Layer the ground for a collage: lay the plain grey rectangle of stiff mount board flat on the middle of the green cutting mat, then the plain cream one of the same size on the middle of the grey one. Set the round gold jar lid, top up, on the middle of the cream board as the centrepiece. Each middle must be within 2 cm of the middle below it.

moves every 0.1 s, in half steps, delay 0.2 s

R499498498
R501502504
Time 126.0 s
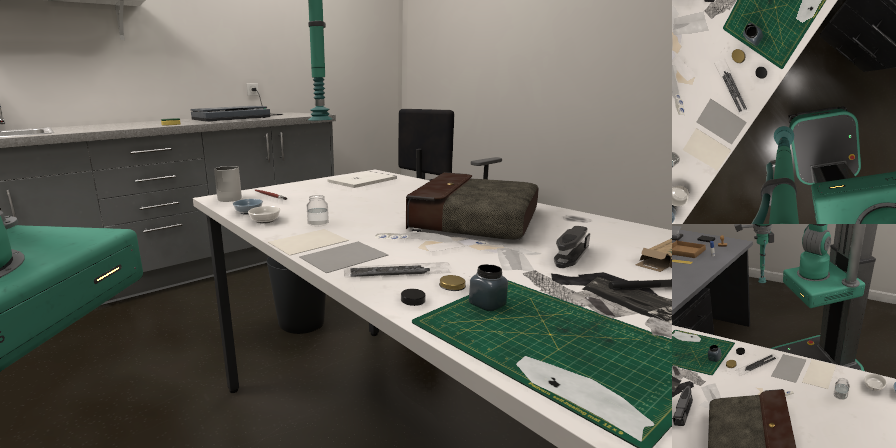C517 R495510404500600500480500402040e408407373

R501508514
R503520530
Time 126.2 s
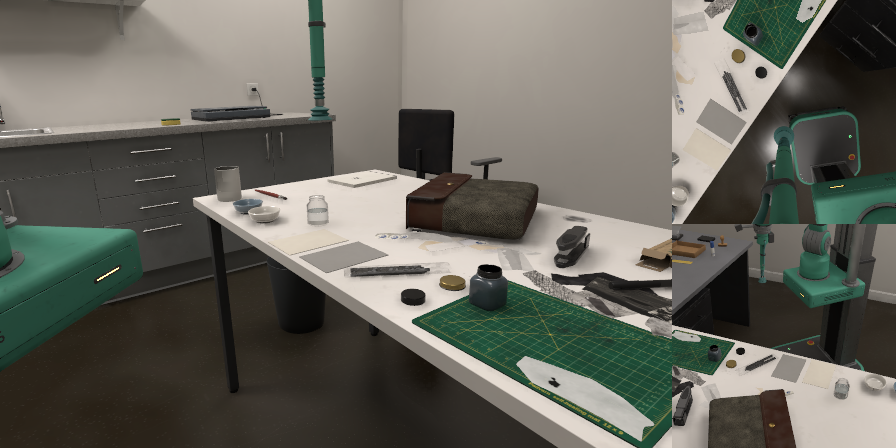C517 R495510404500600500480500402040e408408373

R504530545
R508540560
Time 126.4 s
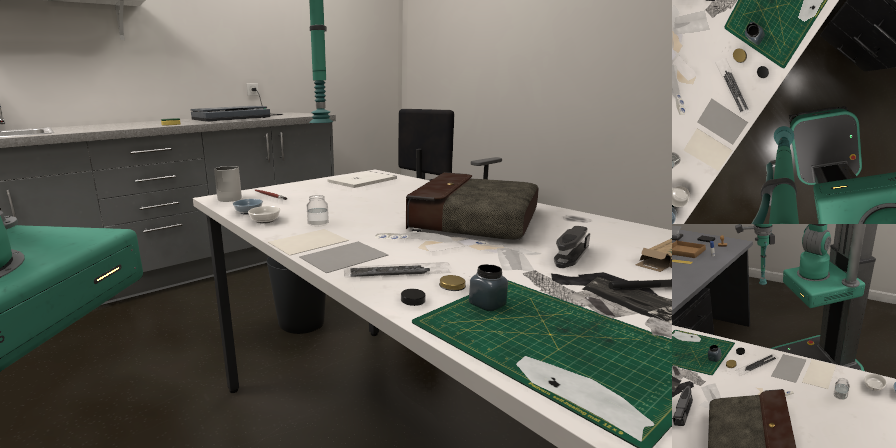C517 R496512406500600500479500402040e409408373

R509548571
R511554577
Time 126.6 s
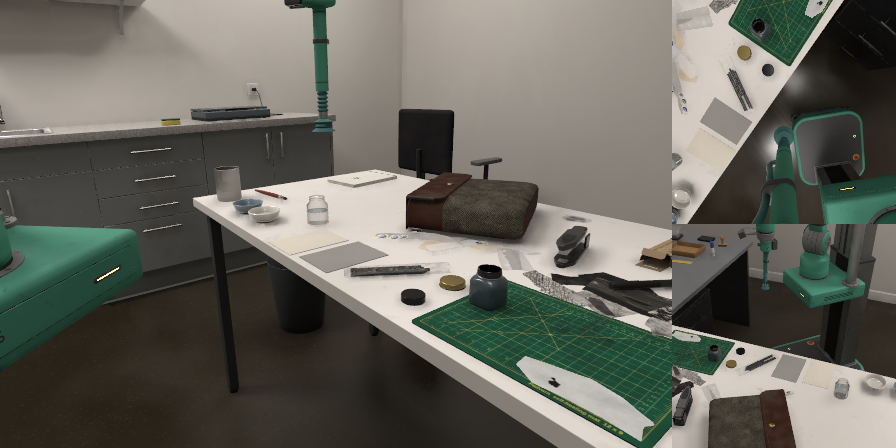C517 R496517414500600499480499402040e413410377

R510556578
R509558577
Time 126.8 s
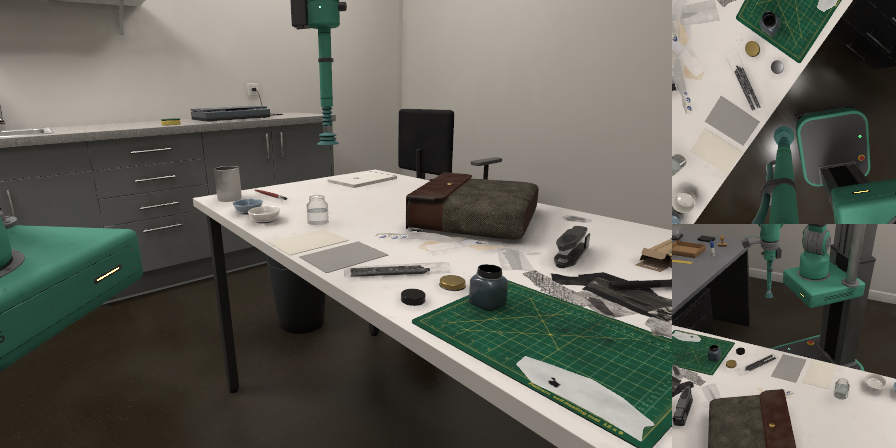C517 R497522420500600499480499402040e416411379

R510560575
R509562574
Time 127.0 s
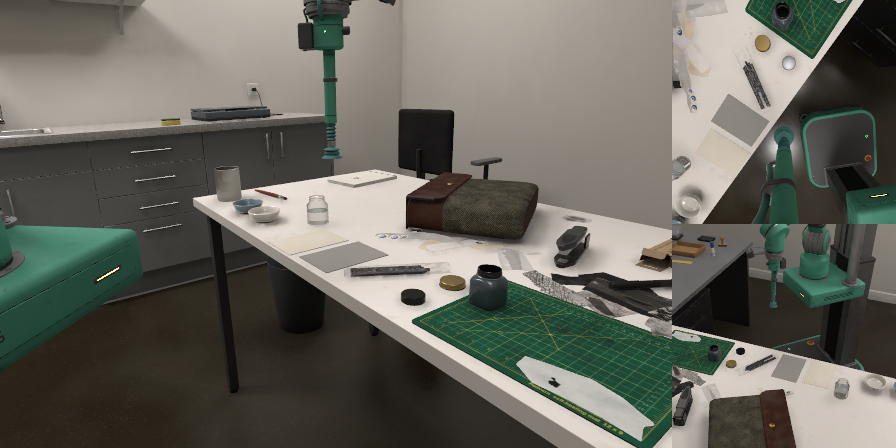C517 R499530432499600499480499402040e423416387

R509566571
R510568568
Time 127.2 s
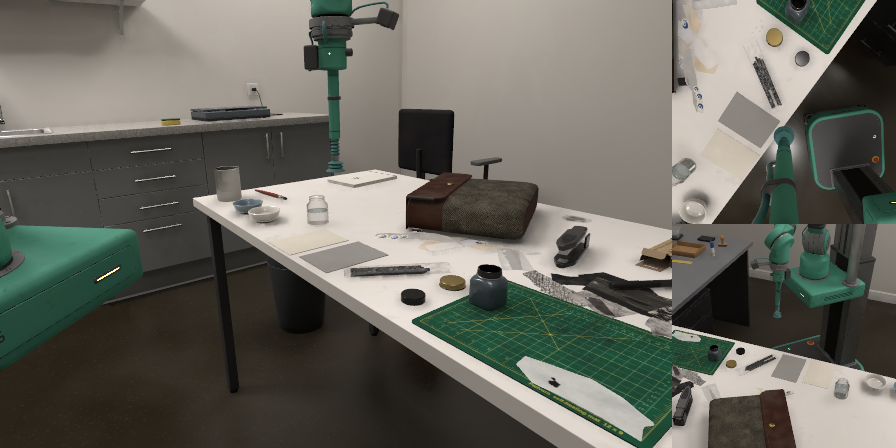C517 R500537440500600499480499402040e428420392

R507572565
R507572558
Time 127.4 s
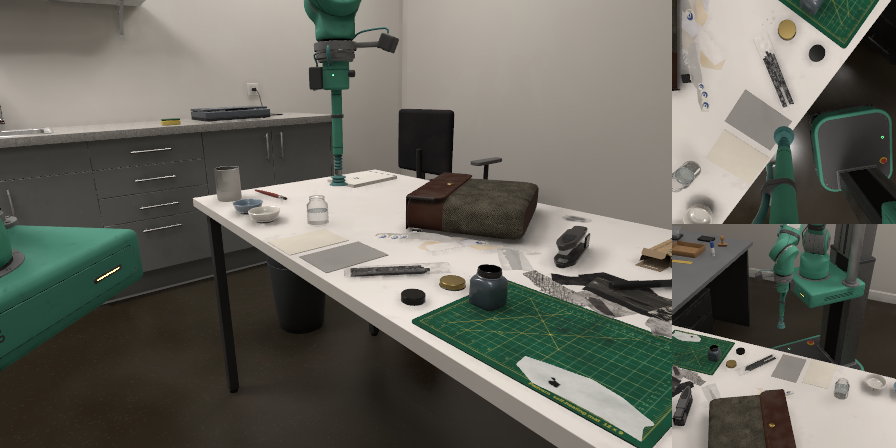C517 R501545448499600499480499402040e432425398

R507572548
R504566535
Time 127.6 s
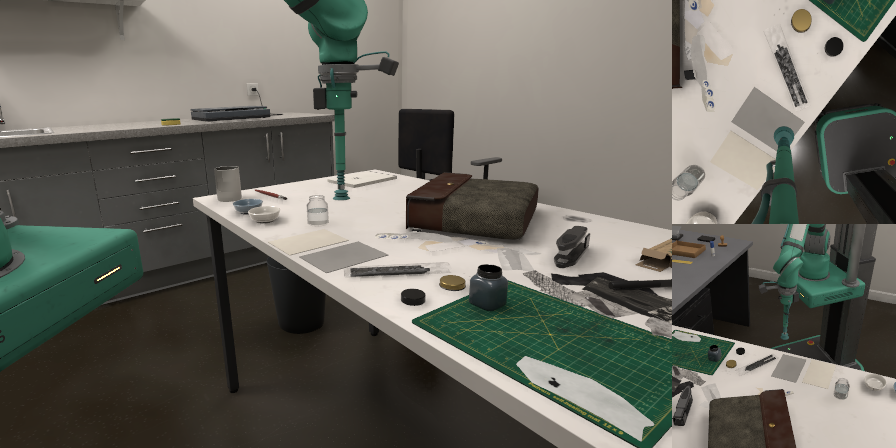C517 R502552453499600499480499402040e434427401

R501556522
R501542512
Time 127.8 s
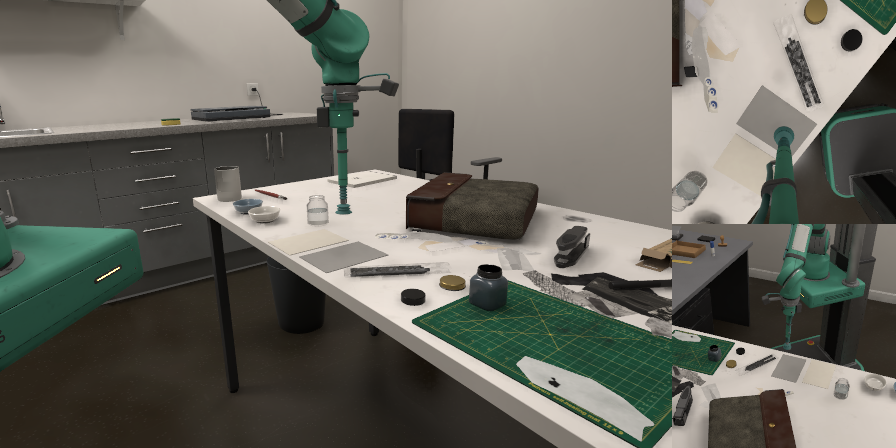C517 R503560458499600499480499402040e438433406

R500530503
R499516498
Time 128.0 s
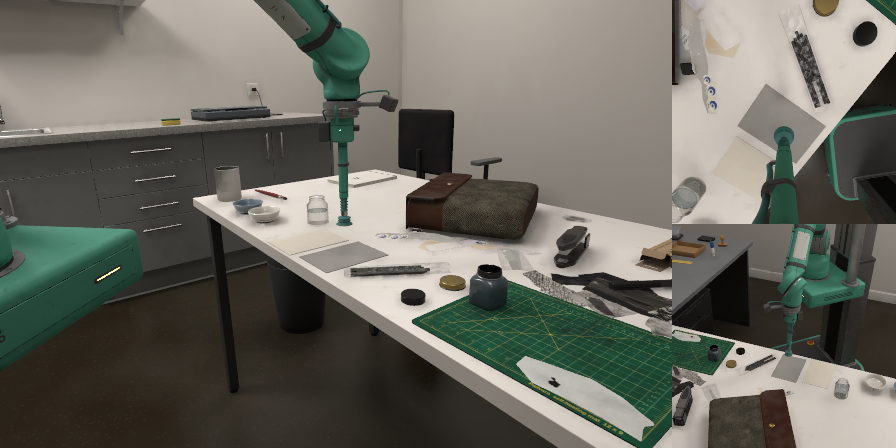C517 R503567461500600499480499402040e441438410

hold
R499498498
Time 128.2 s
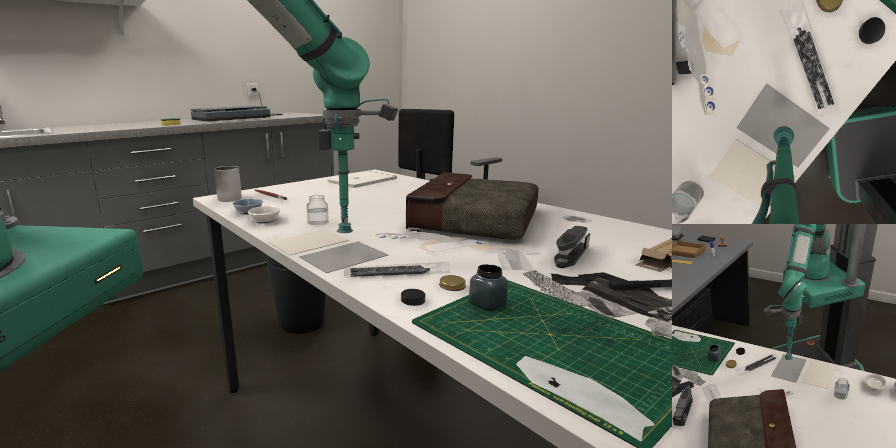C517 R503569461500600499480499402040e441439410

hold
hold
hold
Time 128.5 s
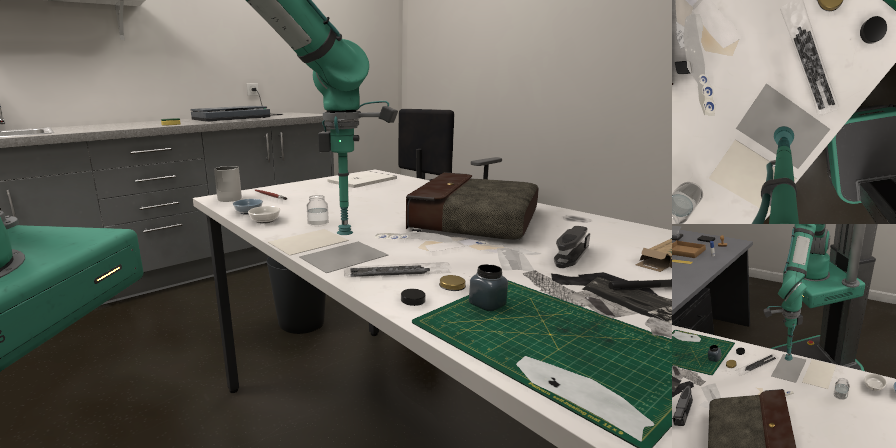C517 R503569461500600500480500402040e441439410

hold
R498496497
hold
R499496498
hold
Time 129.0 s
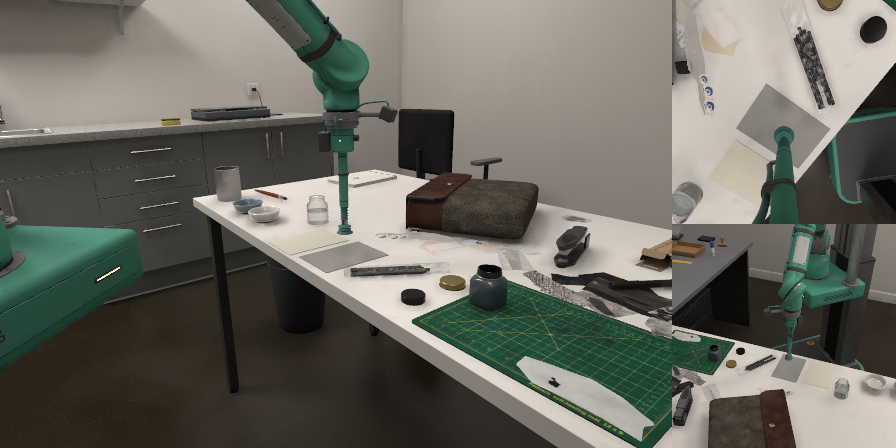C517 R503569461500600500480500402040e441438410

hold
R499510498
R497526500
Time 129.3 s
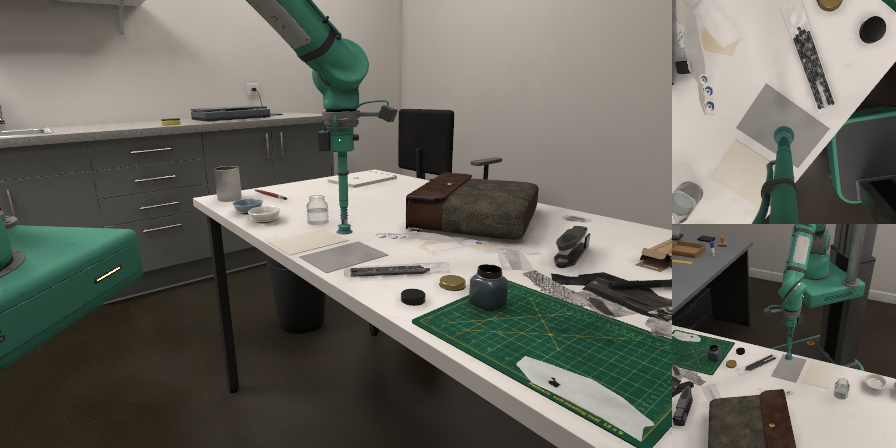C517 R503569461500600500480500402040e441438410

R497540502
R497544502
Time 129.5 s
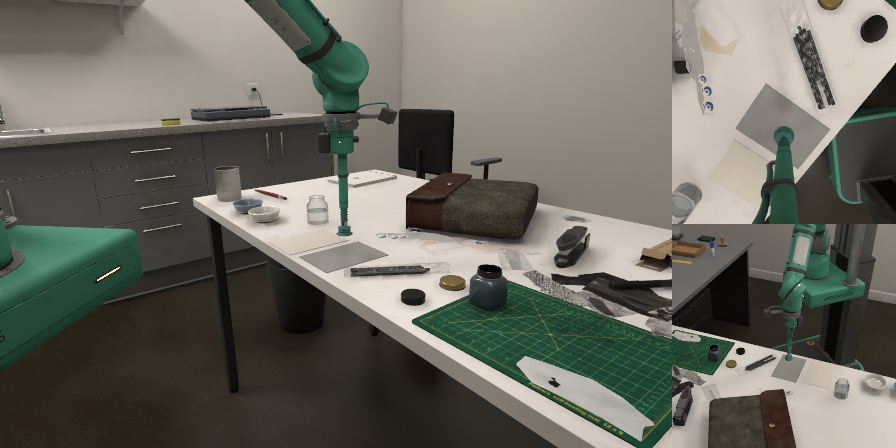C517 R503572461500600500480500402040e442440411

R498540501
R497534500500500500460
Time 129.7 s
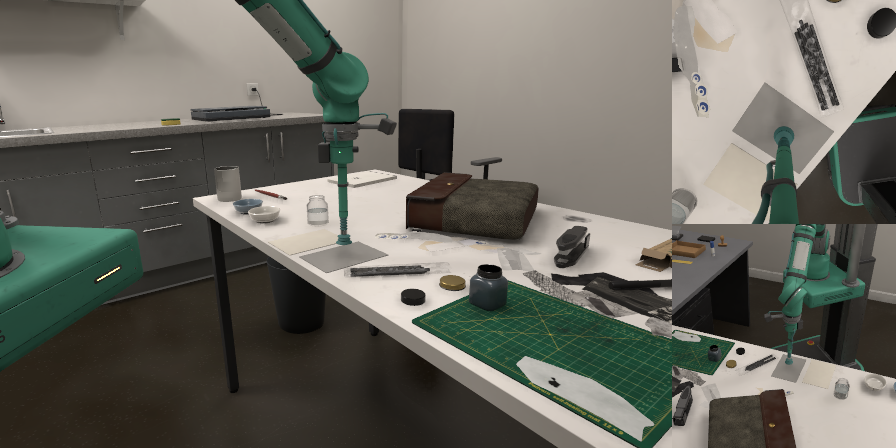C517 R503577461500600499480499402040e443443412

R499522498
R499514498502500499500
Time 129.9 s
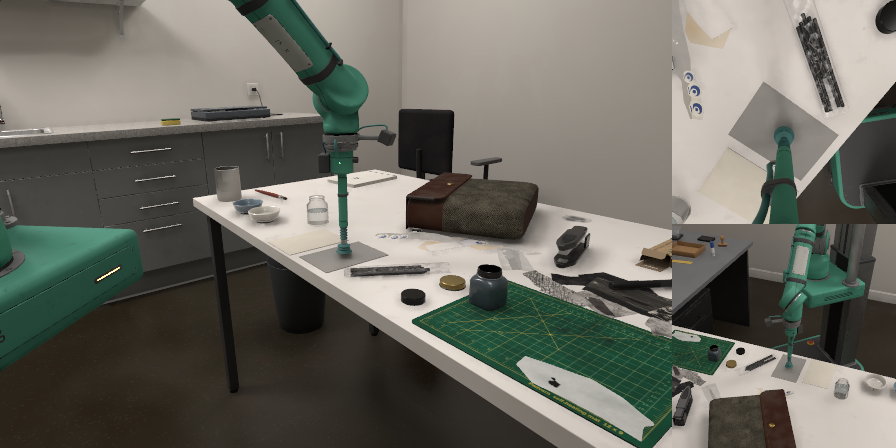C517 R502581461500600499480499402040e444445413

R499506498
hold
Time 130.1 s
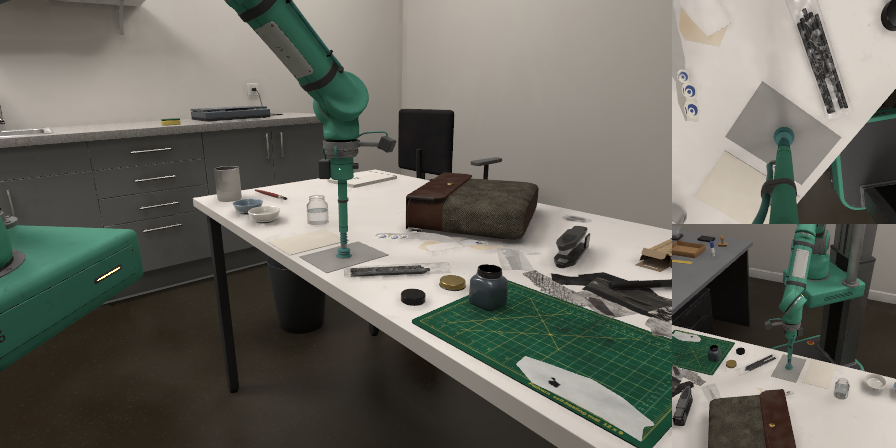C517 R503583461500600500480500402000e445446413

hold
hold
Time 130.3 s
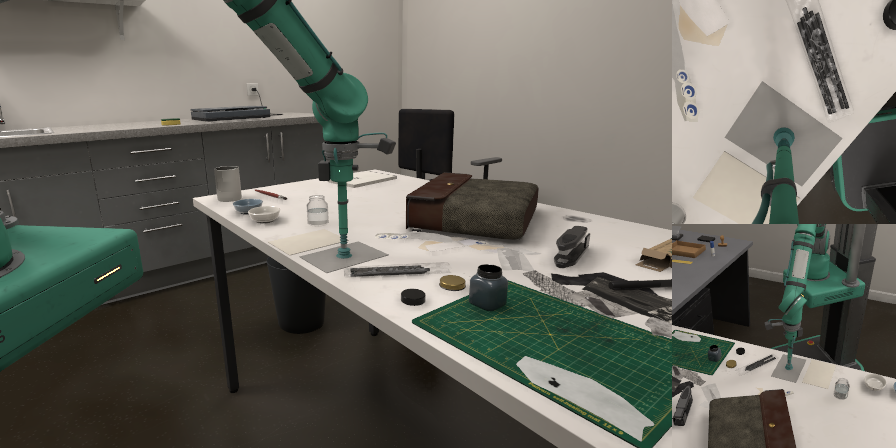C517 R502583461500600500480500402000e445446413

hold
hold
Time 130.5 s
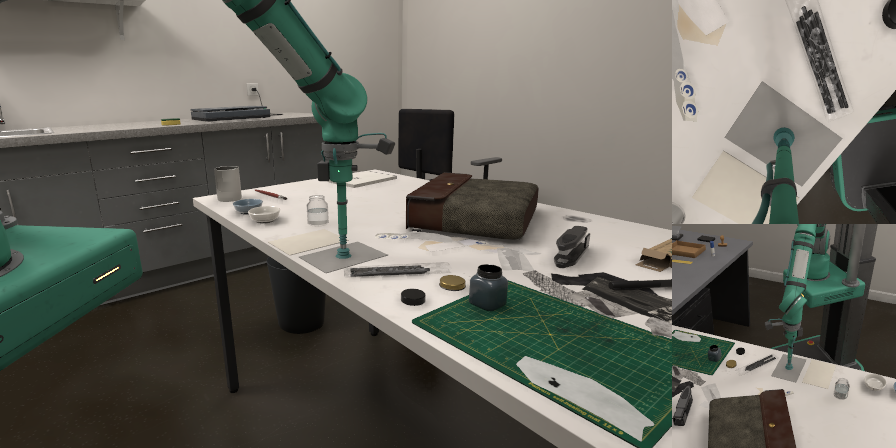C517 R502583461500600500480500402000e445446413

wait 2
R503500500
hold
R503502500
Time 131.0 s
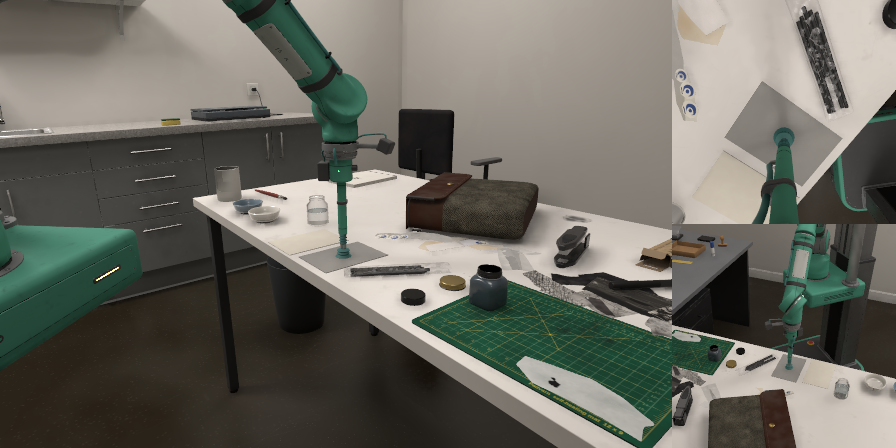C517 R502583461500600500480500402000e445446413

hold
hold
R500488500
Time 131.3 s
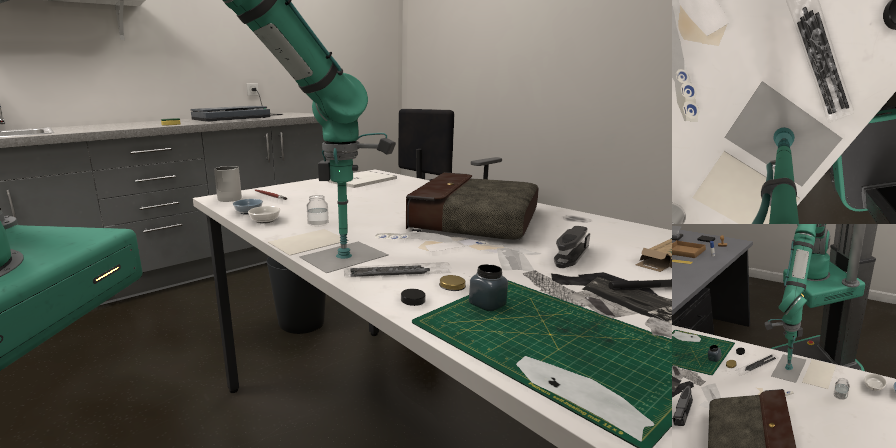C517 R502583461500600500480500402000e445446413

R502470499
R506446495
R510432487
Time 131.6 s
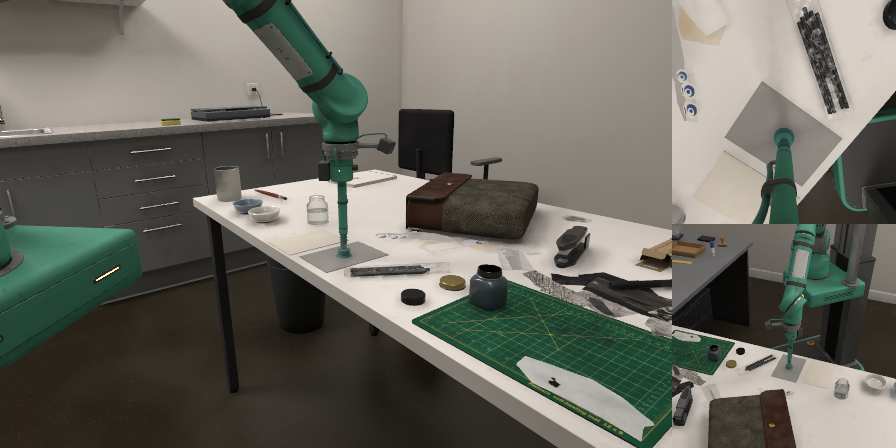C517 R502581461500600500480500402000e444444413

R525422470
R541424451
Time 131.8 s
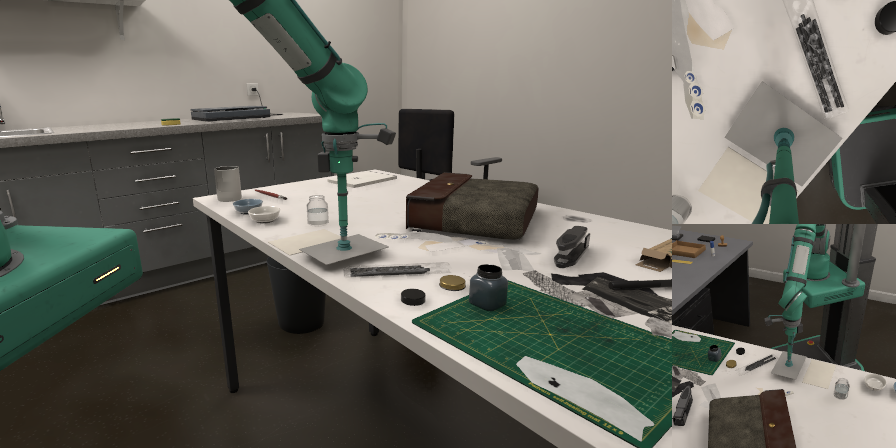C517 R503575461501600500480500402000e442440410

R552438437
R561456428498498501500
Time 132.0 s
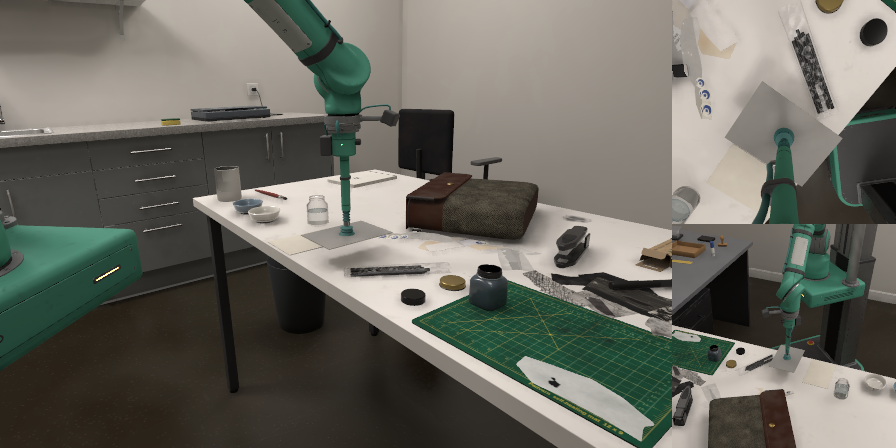C517 R505568458501600500480500402000e442438408

R567472420
R571482418
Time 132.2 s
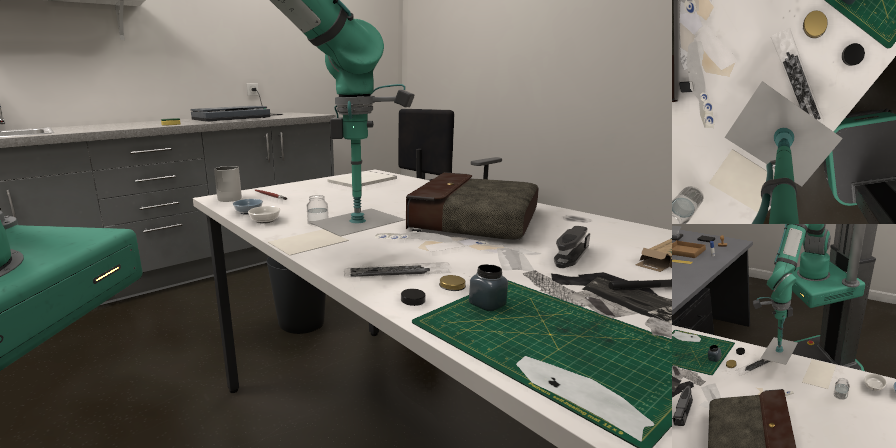C517 R512560449500600500480501402000e444435402

R571490418
R569496416
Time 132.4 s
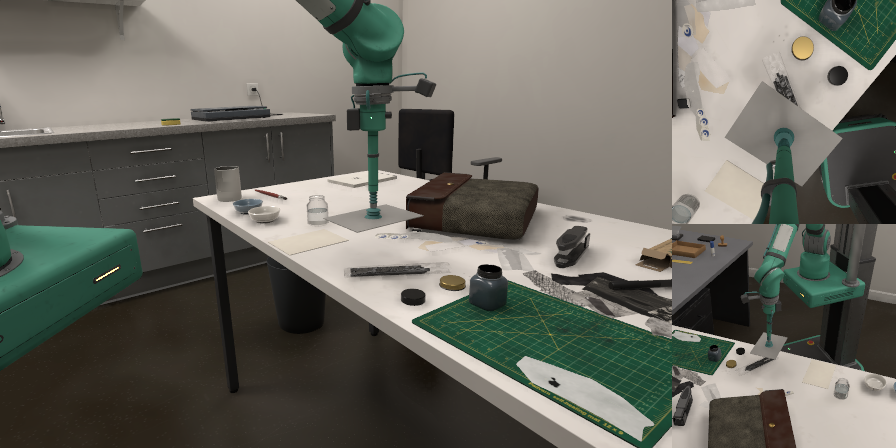C517 R520558440500600500480500402000e447435397

R569500416499498498500
R571500418
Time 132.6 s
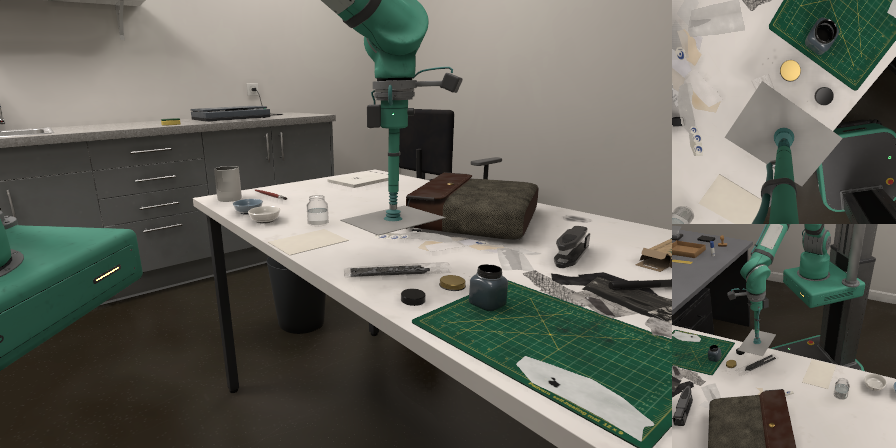C517 R528557431499600500480500402000e451437394

R571500418
R569500416
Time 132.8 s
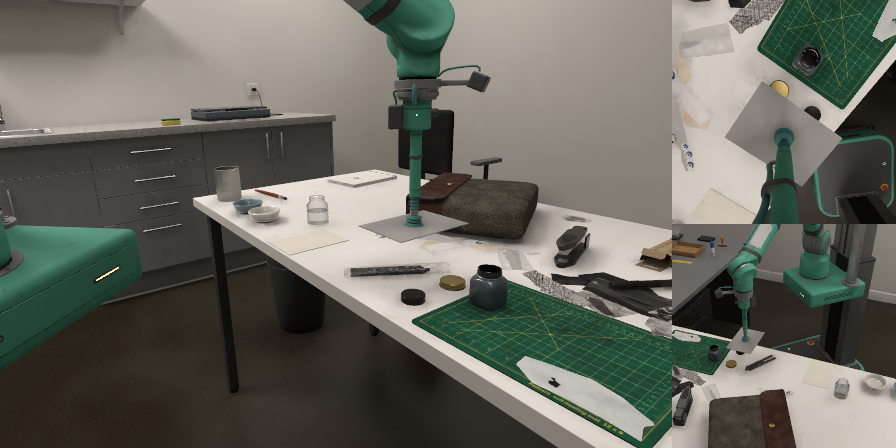C517 R533557424500600500481500402000e453438392

R571500418
R569504419499498498500
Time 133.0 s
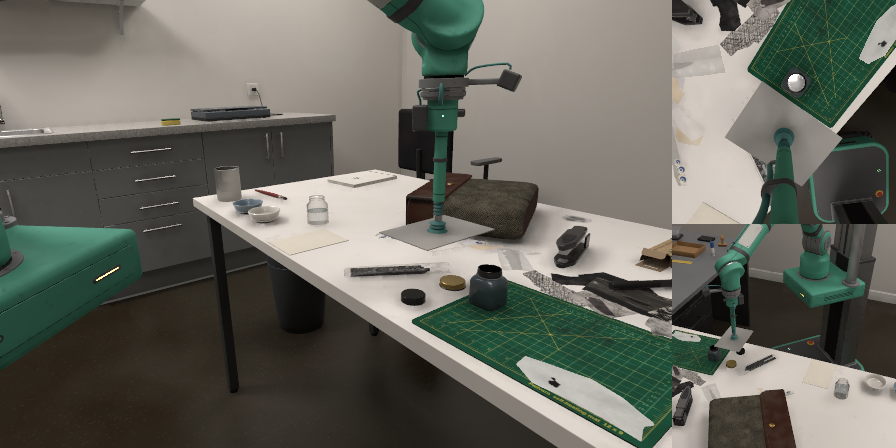C517 R543557412500600500481500402000e460442386

R571510418
R569514419
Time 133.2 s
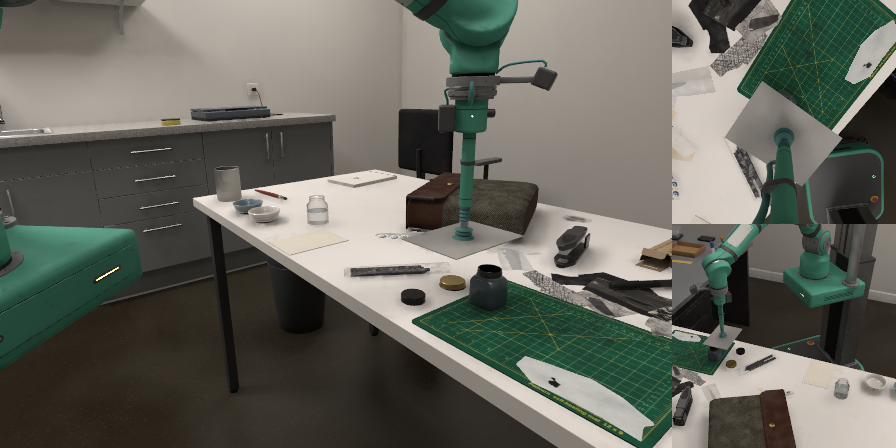C517 R549557406500600500481500402000e462444384

R564524423
R558534431
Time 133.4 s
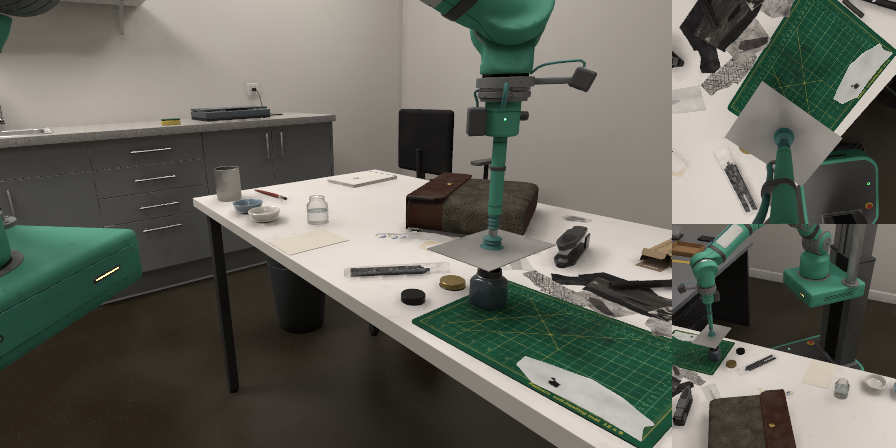C517 R556558396500600500482500402000e467449380

R544544449500498500500
R530546467
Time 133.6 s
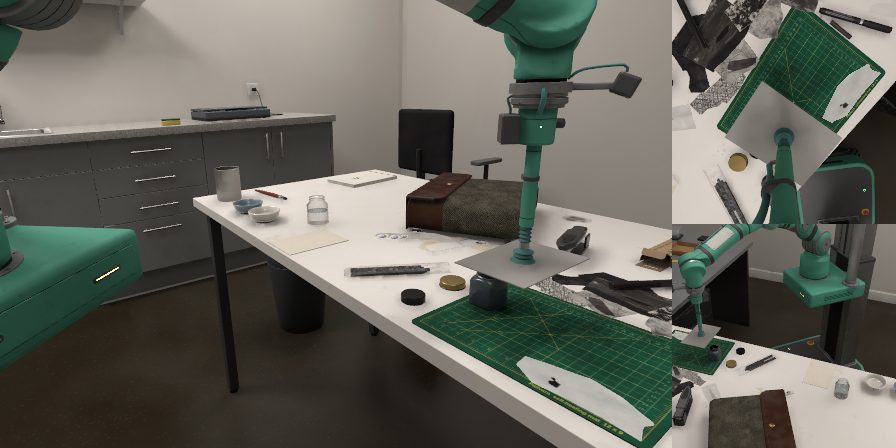C517 R565561386500600500482500402000e475460374

R517538482
R507528492
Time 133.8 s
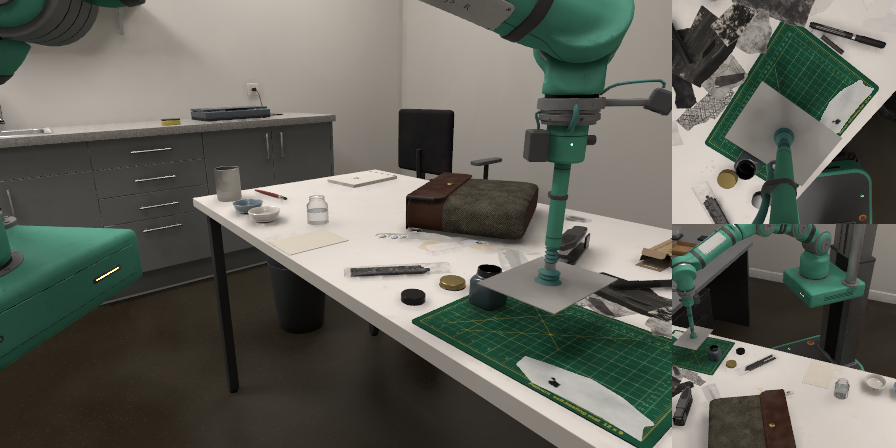C517 R569566381499600500483500401000e478466372

R502514499500500497500
hold
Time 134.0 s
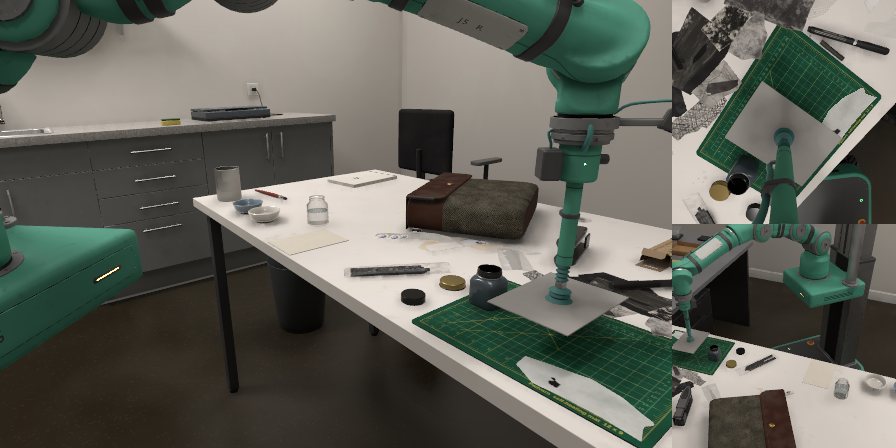C517 R570570379499600500483500401000e478468372

hold
hold
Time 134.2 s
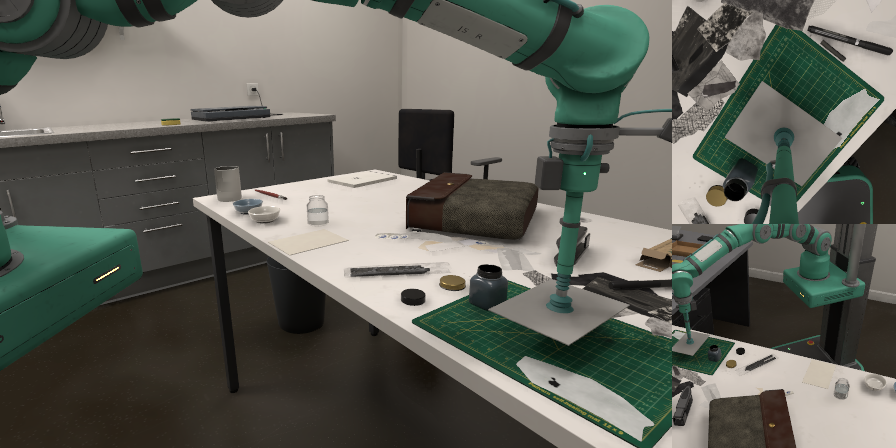C517 R570572379500600500483500401000e478467372

R500510500
R499522498
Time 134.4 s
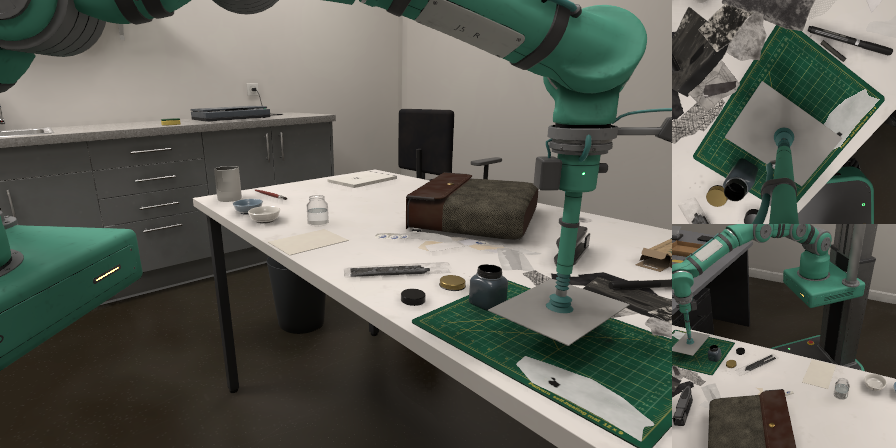C517 R570571379500600500483500401000e478467372

R498532497
R499534496
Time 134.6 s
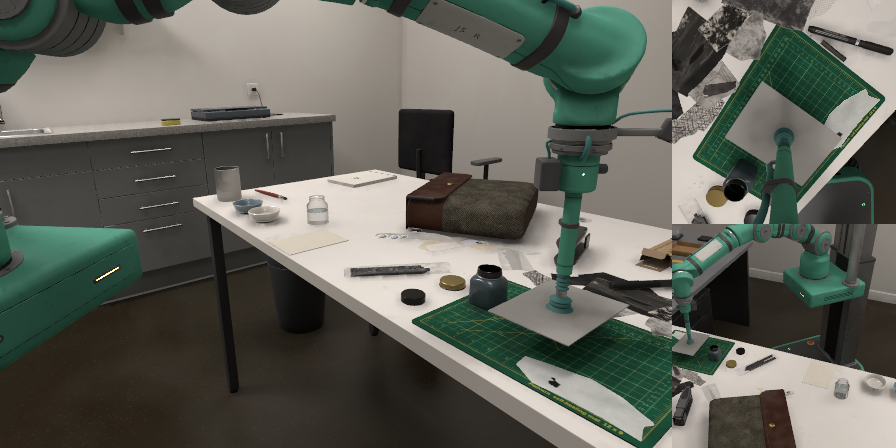C517 R570573379500600500483500401000e479469372

R500534497
R500528500
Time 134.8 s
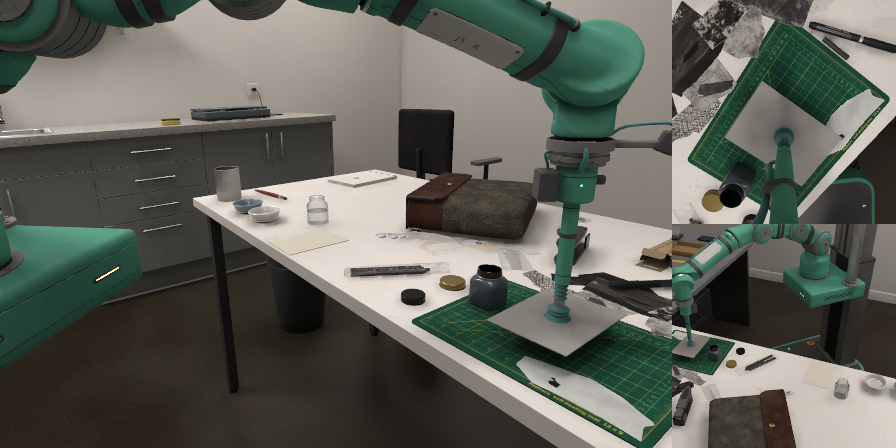C517 R570577379500600500483500401000e479470372

R500520500
R502512499500500500530
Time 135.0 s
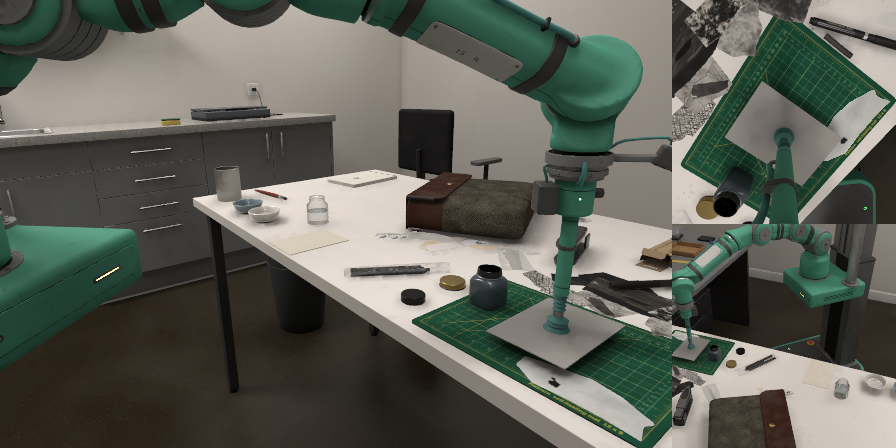C517 R570580379500600500483500401000e480472372

R502506499
hold
